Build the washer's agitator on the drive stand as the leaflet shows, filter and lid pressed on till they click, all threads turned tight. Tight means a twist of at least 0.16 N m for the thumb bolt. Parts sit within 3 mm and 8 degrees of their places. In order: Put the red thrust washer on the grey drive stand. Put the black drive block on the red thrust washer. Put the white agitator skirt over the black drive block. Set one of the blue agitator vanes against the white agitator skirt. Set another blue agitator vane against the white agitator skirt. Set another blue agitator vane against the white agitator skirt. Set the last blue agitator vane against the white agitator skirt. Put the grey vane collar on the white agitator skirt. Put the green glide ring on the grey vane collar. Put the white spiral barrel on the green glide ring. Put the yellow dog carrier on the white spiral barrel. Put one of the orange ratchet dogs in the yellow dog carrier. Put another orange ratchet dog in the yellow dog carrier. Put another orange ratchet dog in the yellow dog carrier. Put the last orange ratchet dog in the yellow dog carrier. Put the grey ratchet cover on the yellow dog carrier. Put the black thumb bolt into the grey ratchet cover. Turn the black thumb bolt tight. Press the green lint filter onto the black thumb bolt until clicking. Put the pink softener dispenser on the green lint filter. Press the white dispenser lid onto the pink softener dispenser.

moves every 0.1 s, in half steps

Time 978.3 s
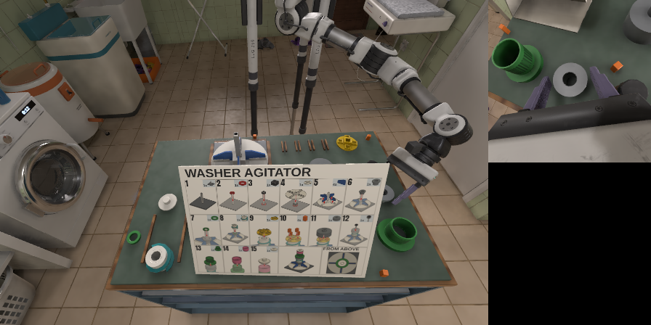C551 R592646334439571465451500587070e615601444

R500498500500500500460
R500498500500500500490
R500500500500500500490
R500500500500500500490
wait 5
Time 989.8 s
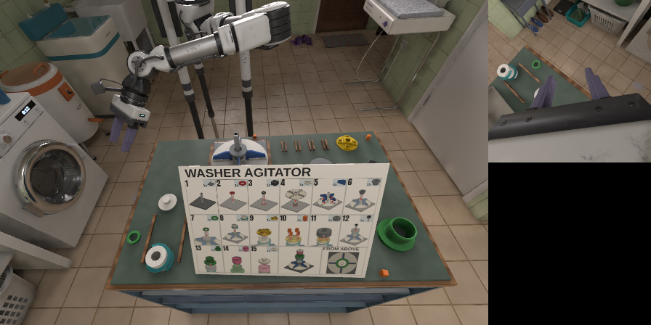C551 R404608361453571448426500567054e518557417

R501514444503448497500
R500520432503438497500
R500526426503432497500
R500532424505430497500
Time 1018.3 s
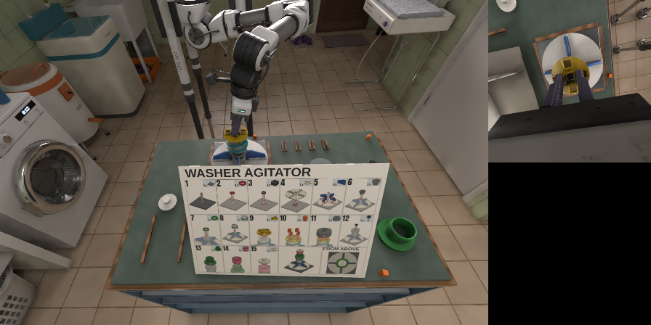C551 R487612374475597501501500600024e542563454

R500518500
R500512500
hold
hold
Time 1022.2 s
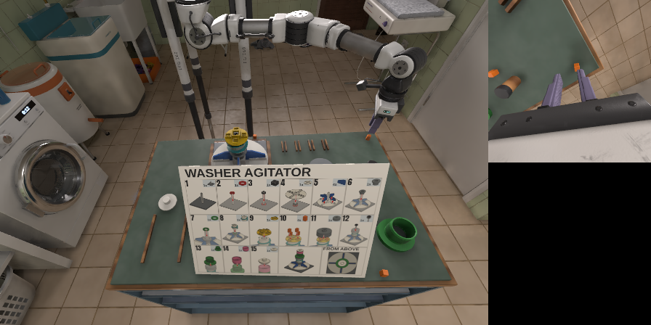C551 R605637393499600501539500592028e545577460

R526512522
hold
R502502501
hold
hold
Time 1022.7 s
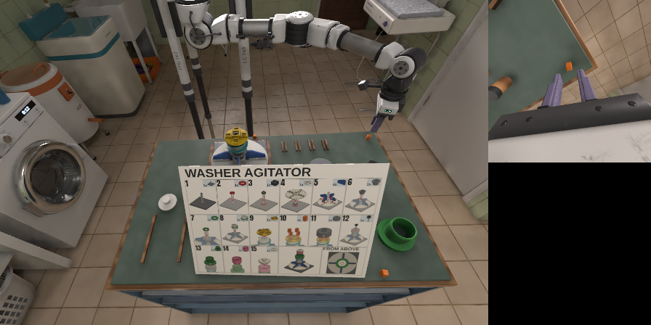C551 R607639395500600501540499592028e545578461

R500508498
R500516498
R500532498498500500500
R500540500
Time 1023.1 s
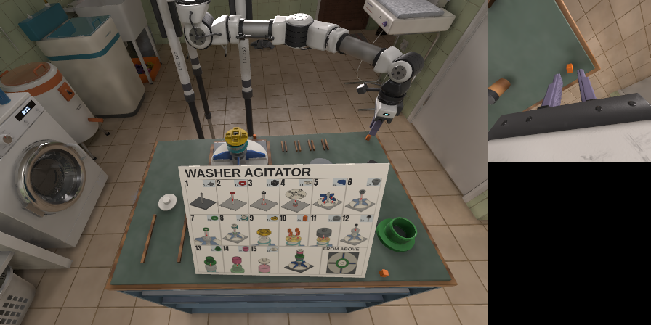C551 R607643395500600500540500592028e545579461

R499542502
R500536500
R500524500
R500514500
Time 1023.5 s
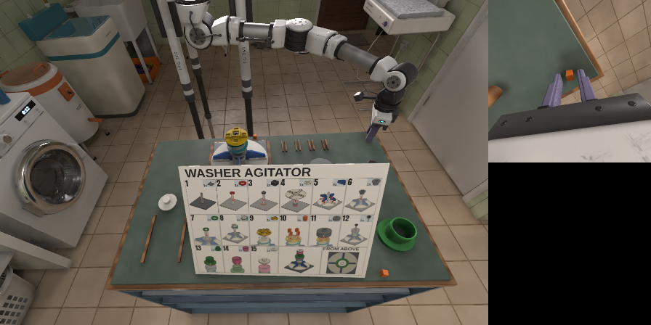C551 R607649395500600500540500592028e545583461

R500506500
hold
hold
R500500500500500500472
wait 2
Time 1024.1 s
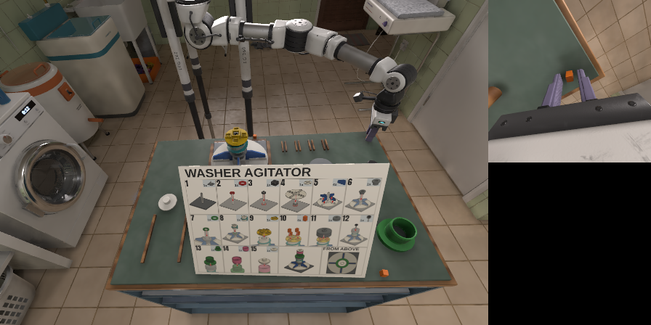C551 R607650395500600500540500592028e545583461

hold
hold
hold
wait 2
R500492500
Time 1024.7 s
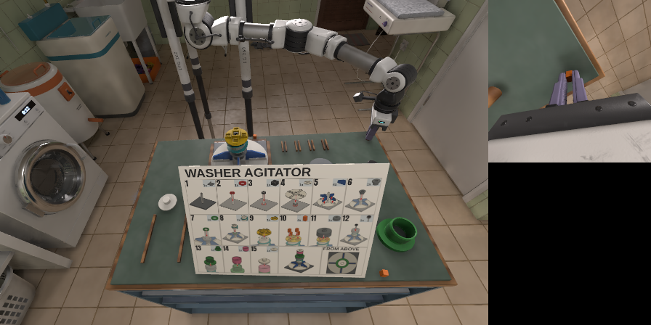C551 R607650395500600500540500592011e545583461

R498482499
R483470490500502500500
R466462478500506500500
R442458463500512500500
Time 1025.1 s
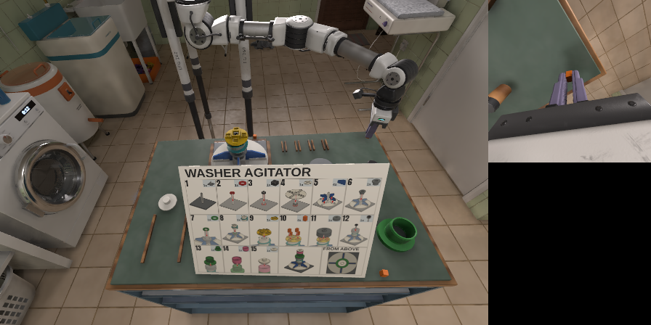C551 R603645393500600500541500591011e545580462

R425458453500516500500
R413458447500518500500
R409458446500520502500
R407458447500522502500
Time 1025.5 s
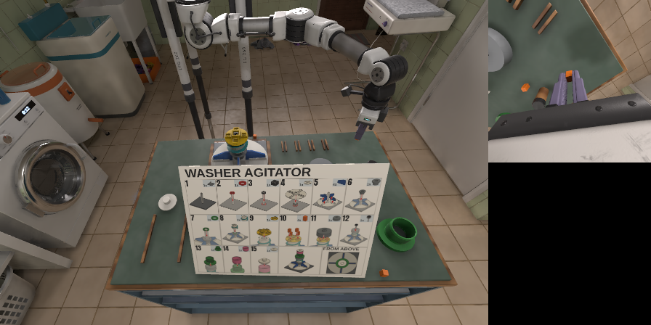C551 R587636383501600500552499585011e545575464

R407456447500522502500
R408454451500522500500
R406454453500524500500
R405454455500526502500
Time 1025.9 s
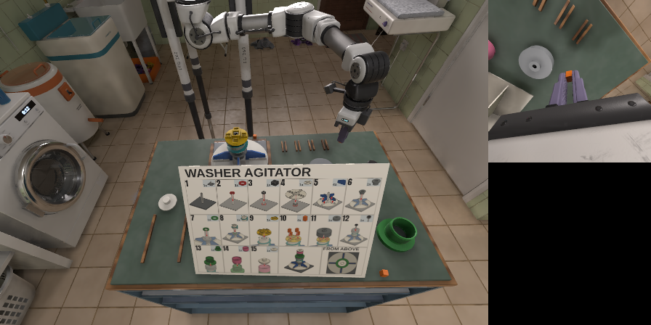C551 R568627373501600500565499576011e544570460

R403454458500526502500
R402454462500528502500
R401456466500530500500
R400456471500532500500
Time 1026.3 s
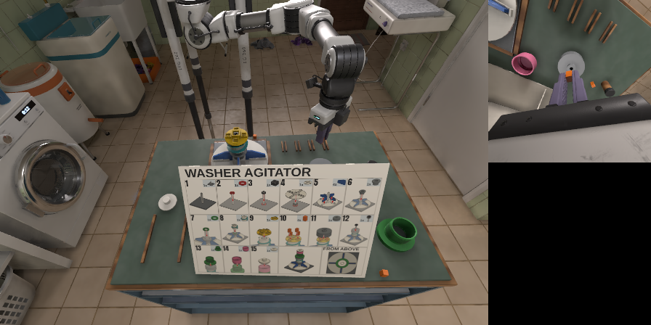C551 R548618365501600500579499561011e542565455

R397458474500532500500
R394462481500534502500
R392466487500534502500
R390472496500536502500
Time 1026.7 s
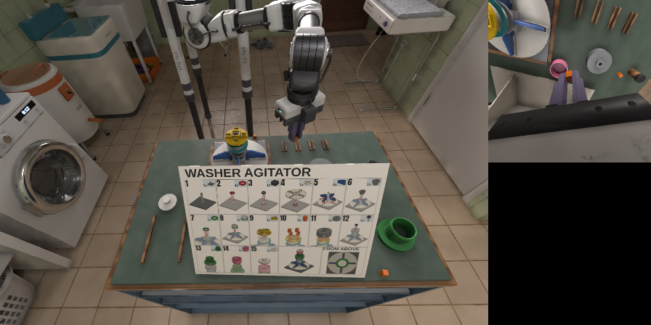C551 R527610361500600500591499541011e540561449

R389478500500536500500
R389490511500538500500
R391498518500536500500
R395508526500534502500
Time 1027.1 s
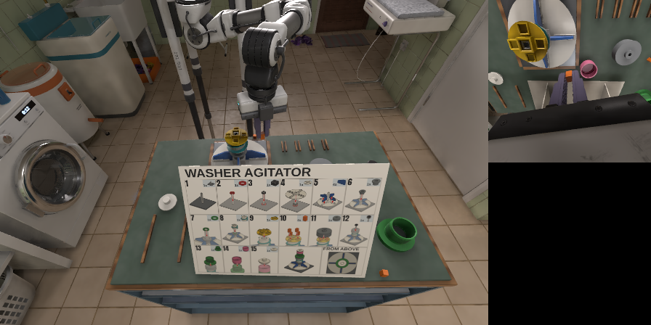C551 R504607363501600500599499516011e538559445

R404514528502530501500
R428516524502522501500
R452512516500514500500
R477508508
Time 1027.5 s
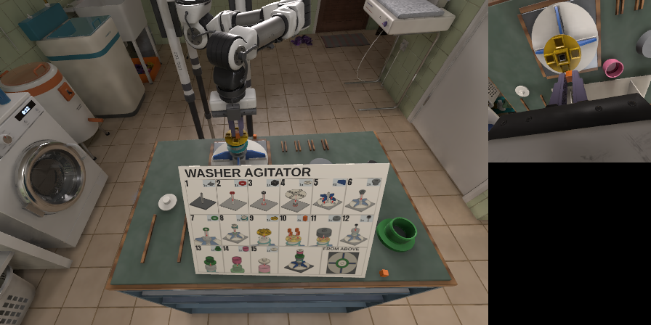C551 R489609367501600501600499500011e537560443

hold
R500500500500502502500
hold
R500500500500500500500
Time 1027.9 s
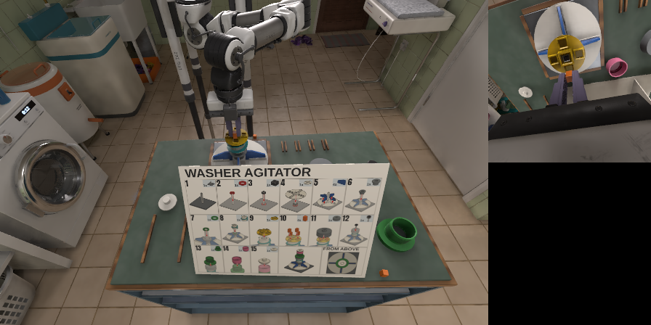C551 R488610368500600500600500498011e537560442

hold
hold
R500502500
R500506502
